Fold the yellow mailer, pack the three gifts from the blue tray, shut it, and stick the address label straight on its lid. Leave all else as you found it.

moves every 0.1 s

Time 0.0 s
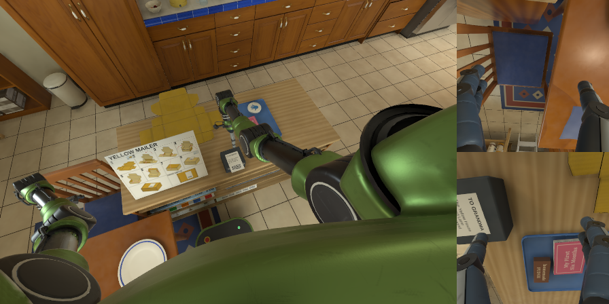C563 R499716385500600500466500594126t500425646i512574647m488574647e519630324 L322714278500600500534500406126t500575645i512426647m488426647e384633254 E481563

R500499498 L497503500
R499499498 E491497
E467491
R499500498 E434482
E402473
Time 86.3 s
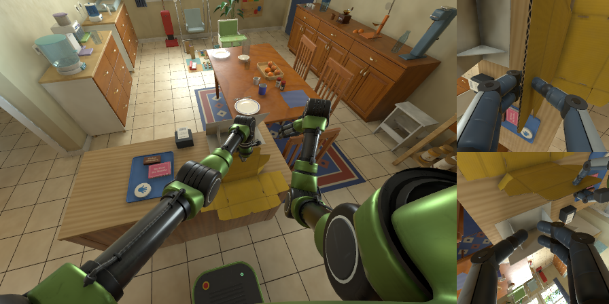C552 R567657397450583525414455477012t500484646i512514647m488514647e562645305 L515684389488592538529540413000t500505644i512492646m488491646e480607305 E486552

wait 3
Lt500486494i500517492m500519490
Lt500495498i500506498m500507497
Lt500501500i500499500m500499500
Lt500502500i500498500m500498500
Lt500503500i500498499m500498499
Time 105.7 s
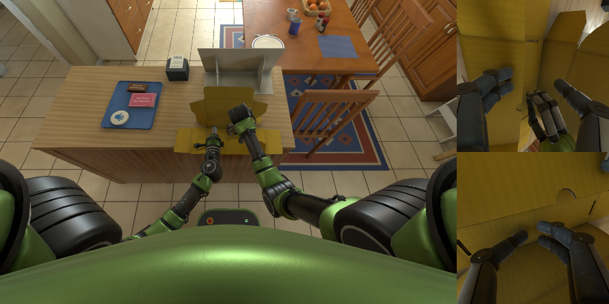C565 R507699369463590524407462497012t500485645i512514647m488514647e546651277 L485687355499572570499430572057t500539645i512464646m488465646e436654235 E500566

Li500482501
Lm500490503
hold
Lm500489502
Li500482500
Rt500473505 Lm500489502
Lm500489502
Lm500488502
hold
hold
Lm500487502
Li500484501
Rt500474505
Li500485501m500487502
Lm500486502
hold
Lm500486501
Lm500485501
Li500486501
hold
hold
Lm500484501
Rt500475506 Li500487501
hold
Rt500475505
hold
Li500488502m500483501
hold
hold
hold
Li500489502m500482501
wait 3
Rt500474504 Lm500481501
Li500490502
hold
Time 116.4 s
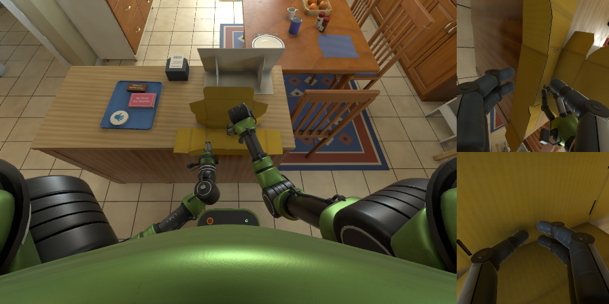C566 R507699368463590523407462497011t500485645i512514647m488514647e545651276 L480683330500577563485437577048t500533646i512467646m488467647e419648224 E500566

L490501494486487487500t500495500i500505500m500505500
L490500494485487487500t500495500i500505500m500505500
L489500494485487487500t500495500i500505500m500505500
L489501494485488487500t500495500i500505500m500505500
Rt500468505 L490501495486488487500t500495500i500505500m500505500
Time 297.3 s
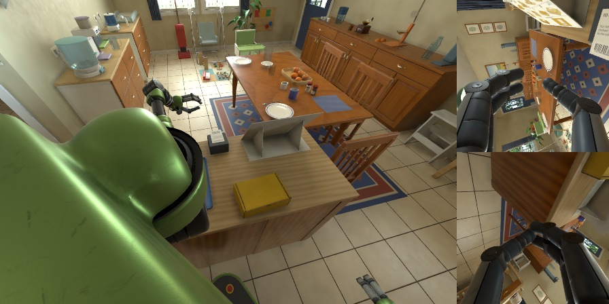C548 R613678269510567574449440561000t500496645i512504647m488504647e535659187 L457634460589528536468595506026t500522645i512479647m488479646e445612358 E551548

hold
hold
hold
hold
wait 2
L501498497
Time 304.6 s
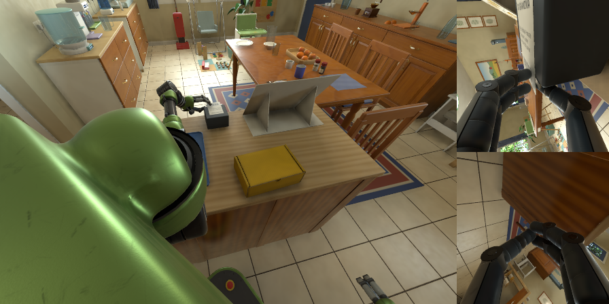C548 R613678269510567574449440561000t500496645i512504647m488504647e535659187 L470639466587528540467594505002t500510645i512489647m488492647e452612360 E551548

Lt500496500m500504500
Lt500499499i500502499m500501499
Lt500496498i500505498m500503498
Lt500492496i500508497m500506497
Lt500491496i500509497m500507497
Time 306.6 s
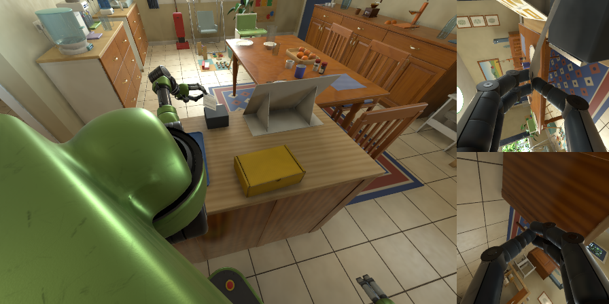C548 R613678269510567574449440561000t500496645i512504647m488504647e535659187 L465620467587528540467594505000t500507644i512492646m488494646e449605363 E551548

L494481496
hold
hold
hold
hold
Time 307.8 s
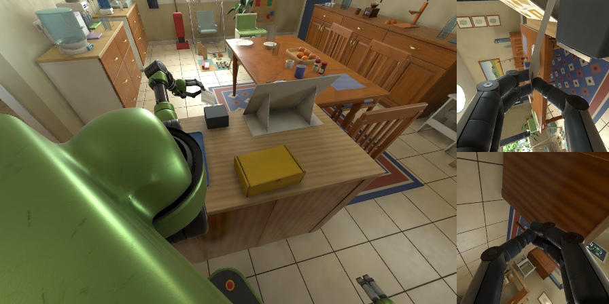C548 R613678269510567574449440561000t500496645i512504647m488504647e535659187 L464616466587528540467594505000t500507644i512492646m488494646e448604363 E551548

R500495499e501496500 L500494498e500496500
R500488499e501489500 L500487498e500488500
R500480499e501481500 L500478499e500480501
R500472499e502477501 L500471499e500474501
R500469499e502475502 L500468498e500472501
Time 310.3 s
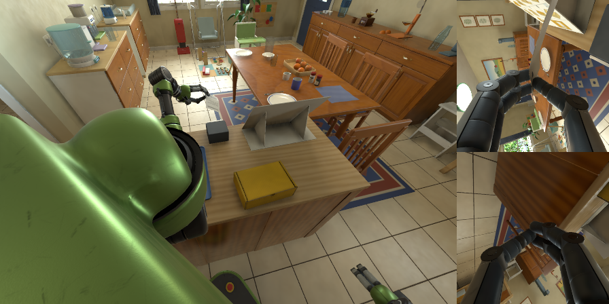C548 R609675277503570571435447555000t500496645i512504647m488504647e539660190 L472619454587528541468595503000t500507645i512492646m488495646e452618357 E551548

R485483537494479492500 L534514444498500497500t500493497i500507497m500508496
R484483536494479492500 L534514444498500497500
R484483536494479492500 L534514444499500497500t500492497m500509496
R484483537494479492500 L534514444500499497500
R485483537494479492500 L534514444500499497500
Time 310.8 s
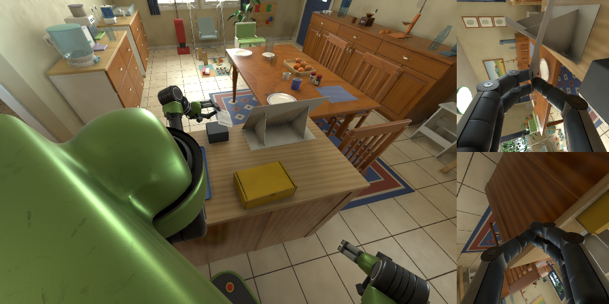C548 R602668294490577563415461535000t500496645i512504647m488504647e549660201 L487626431587526542471596501000t500506645i512492646m488495646e460639339 E551548

R485483537495479492500 L535514444500499497500
R485484536494479492500 L534515444500499497500
R484483536494479491500 L534515445500499496500
R484483537494479491500 L534514445499499496500
R484483537495479492500 L534514445498500497500
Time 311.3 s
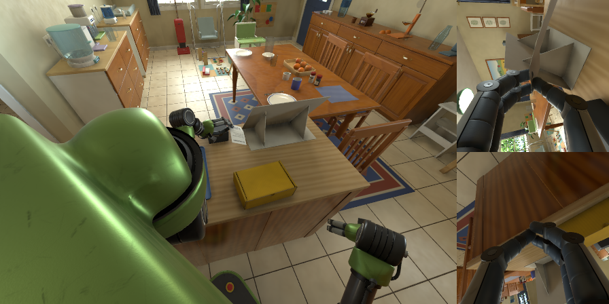C548 R595661310483585551404475509000t500496646i512504647m488504647e556658217 L502632408587522545476597499000t500506645i512492646m488495646e469653317 E551548

R484483537495480492500 L533514445497501498500
R484483537494480492500 L533514446496502498500
R484483537494480492500 L533514446496501498500
R484483537494479492500 L534514446496501498500
R484483536495479491500 L534514445497501498500t500494498m500508497
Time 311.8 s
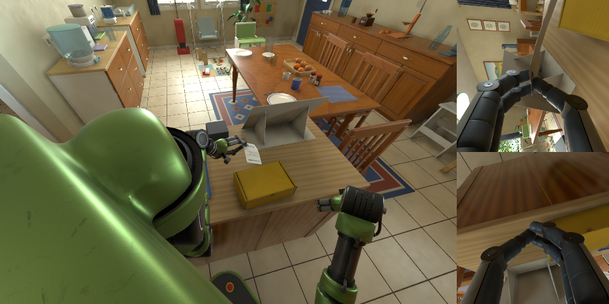C548 R587655327480591536403486480000t500496646i512504647m488504647e559652234 L517639385588522543478597494000t500506645i512492646m488495646e475660294 E551548

R484483536495479491500 L533514445497500498500t500496498i500505498m500506497
R484483537494480492500 L533514445498500498500
R484483537494480492500 L531513448498500498500
R483483537494479492500 L521509464499500498500
R483483537495479491500 L510504481
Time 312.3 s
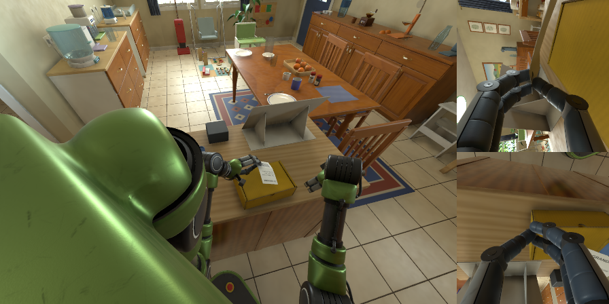C548 R580648343483596521413495451000t500496646i512504647m488504647e559642251 L530645365588521543481598491000t500507645i512492646m488495646e474660270 E551548

R483483537495479491500
R483484537495480492500
R483484537494480492500
R484484534495481492500
R489488523497486494500
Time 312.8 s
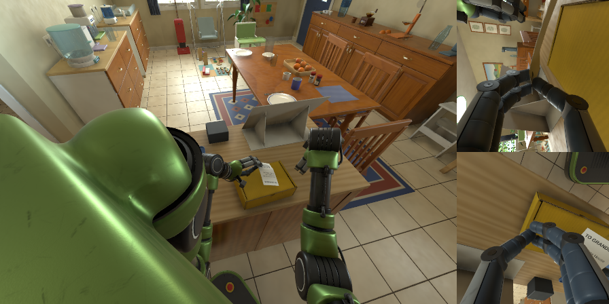C548 R573641359491599508431499428000t500496646i512504647m488504647e556629266 L530645364588521543481598491000t500507645i512492646m488495646e473660268 E551548

hold
hold
hold
hold
hold
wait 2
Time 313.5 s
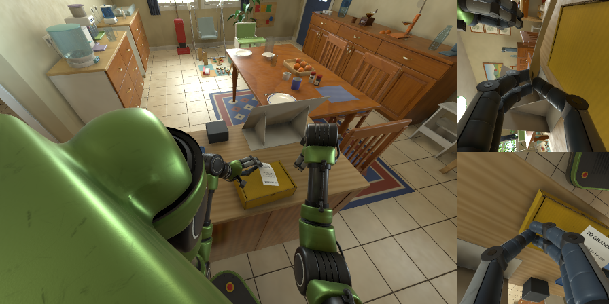C548 R572640361492599507434500425000t500496646i512504647m488504647e555627268 L530645364588521543481598491000t500507645i512492646m488495646e473660268 E551548

R500498498
hold
R500499498
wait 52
R501499498 L501499499
R502499498 L503499499 B500499502
R505499498500501500500 L505499500500501500500 B499498505
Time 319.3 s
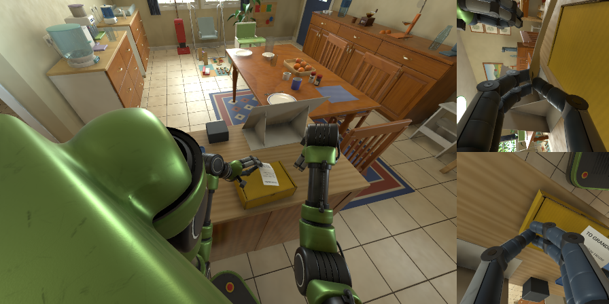C548 R573640360492599507434500425000t500496646i512504647m488504647e556627268 L530645364588521543481598491000t500507645i512492646m488495646e473660268 E551548

R507499498500502500500 L507499500500502500500 B498497508
R509499497500503500500 L509499501500503500500 B498496510
R511499496500503500500 L512499501500503500500 B498495512
R514499496500503500500 L515499502500503500500 B497494514
R517499496500504500500 L517500502500504500500 B496493516
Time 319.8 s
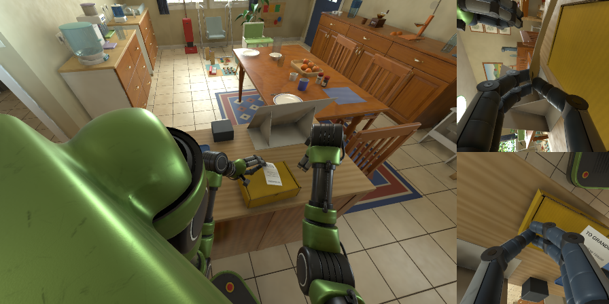C548 R577640360492599507431500428000t500496646i512504647m488504647e557627268 L535645365590521539481598491000t500507645i512492646m488495646e473660272 E551548

R518498496500505500500 L518499502500504500500 B496492517
R519498495500505500500 L520499502500505500500 B496491519
R520499494500505500500 L521499502500505500500 B496491521
R521500493500505500500 L523499502501506500500 B496491522
R522500493500506500500 L524499502500506500500 B496490522
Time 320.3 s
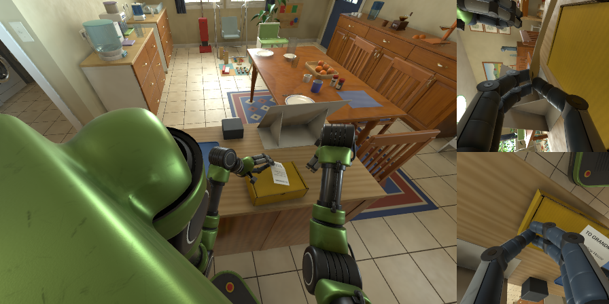C548 R585640358493599508426500433000t500496646i512504647m488504647e561626268 L544645367592521533480598493000t500507645i512492646m488495646e474661279 E551548

R523500493500506500500 L524499502500506500500 B496490523
R524499492500506500500 L525499501500506500500 B495490523
R523499492500506500500 L525499501501506500500 B495490523
R522499491500506500500 L524499500500506500500 B495490523
R521499491500505500500 L524499500500505500500 B496491523
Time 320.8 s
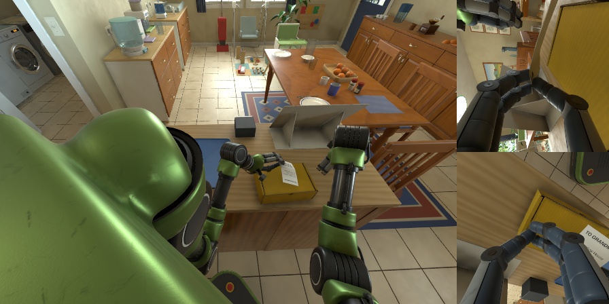C548 R596640356493599509420500440000t500496646i512504647m488504647e565626267 L555645368595521524480598495000t500507645i512492646m488495646e477660286 E551548

R521499491500505500500 L523499500500505500500 B496491522
R520499492500505500500 L523499499500505500500 B496491520
R519499492500505500500 L521499498500505500500 B496492519
R517499491500505499500 L519499498500505500500 B496493517
R515499492500504499500 L517499498500504500500 B497493516
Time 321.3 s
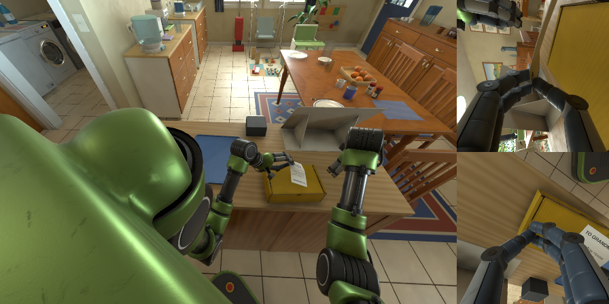C548 R604640353494599509416500446000t500496646i512504647m488504647e569626266 L565645368596521517479598496000t500507645i512492646m488495646e481660292 E551548

R513499493500504500500 L515499498500504500500 B497494514
R512499493 L513499498 B498495511
R509499494500503500500 L511499498501502500500 B498496509
R506499495 L508499498501502500500 B499497507
R504500497 L505499498 B499498504
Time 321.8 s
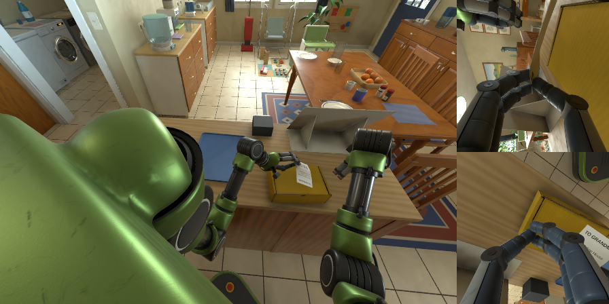C548 R609640350494599509413500450000t500496646i512504647m488504647e571626265 L570645367597521513479598498000t500507645i512492646m488495646e483659295 E551548

hold
Lm500505498
hold
R500499498
hold
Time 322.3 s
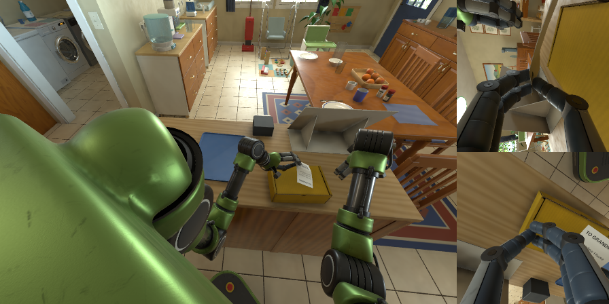C548 R610640350495599509413500450000t500496646i512504647m488504647e571626265 L571645367597521512479598498000t500507645i512492646m488494646e483659295 E551548

hold
hold
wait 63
R486502499500492500500 L501504501502499500500
R472505498500485500500 L503510503504499499500
R461508498500479500500 L504514505506498499500
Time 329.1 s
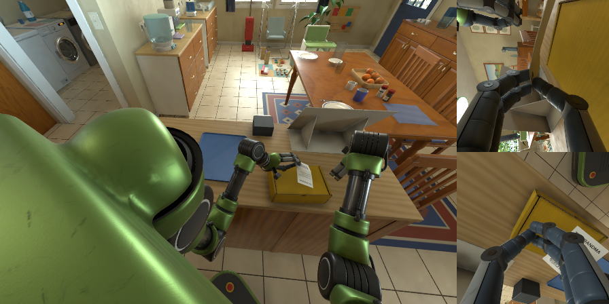C548 R604642350494599508419500441000t500496646i512504647m488504647e569628264 L571647368597520513480598500000t500507645i512492646m488494646e483659295 E551548

R459508498501478500500 L503515505506498498500
R459508498501477500500 L502514503505498499500
R459508498501478501500 L502513502
R459510499500478501500 L501511500502499500500
R460514499500480501500 L500509500
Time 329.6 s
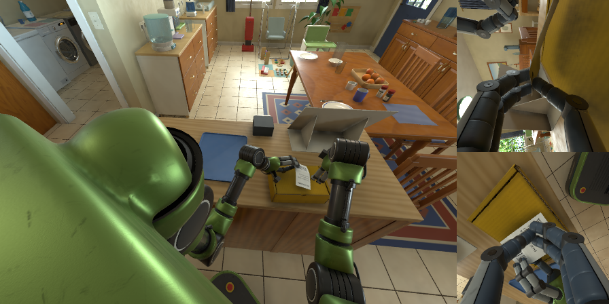C548 R586646350491599506443500418000t500496646i512504647m488504647e563634260 L573653370597518516481598505000t500507645i512492646m488494646e481660292 E551548

R466519501500486500500
R474523501 L499502499
R484522501 L498500498
R491519500 L497500497
R496515499 L495499496
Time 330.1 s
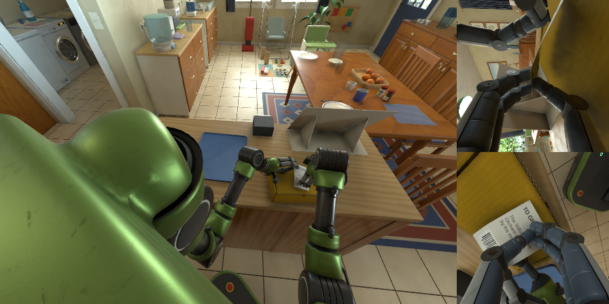C548 R577655350491599505451500413000t500496646i512504647m488504647e558638257 L572655370597518517481598506000t500507645i512492646m488494646e481660291 E551548

R497512499 L495499496
R498511499 L495499496
R498511499 L495499496
R499510499t500501499i500498499m500498499 L496499496
R499508499t500504497i500496498m500496498 L497499496
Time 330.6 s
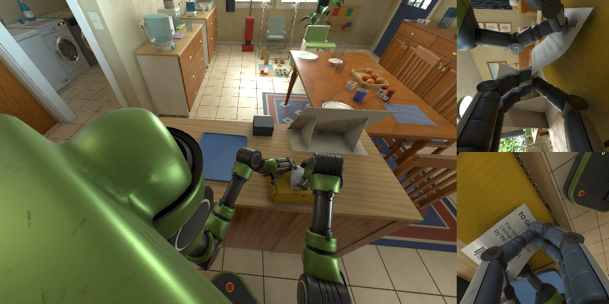C548 R576660351491599505451500413000t500496645i512504647m488504647e557639255 L570655369597518517481598506000t500507645i512492646m488494646e480660289 E551548

R499505499t500509495i500492496m500492496 L498499497
Rt500515491i500487493m500487493
Rt500519488i500483491m500483491
Rt500520488i500483491m500483491
Rt500520487i500482490m500482490
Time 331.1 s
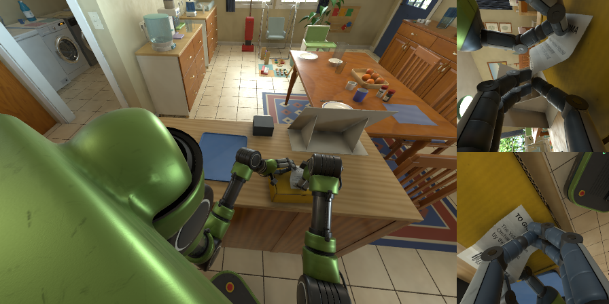C548 R576661351491599505451500413000t500500642i512501645m488501645e557640254 L569655368597518517481598506000t500507645i512492646m488494646e479660288 E551548

Rt500519488i500483491m500483491
R500502498t500518489i500484491m500484491
R500505498i500485492m500485492
R500508498t500515491i500486493m500486493
R500508499t500510495i500491496m500491496
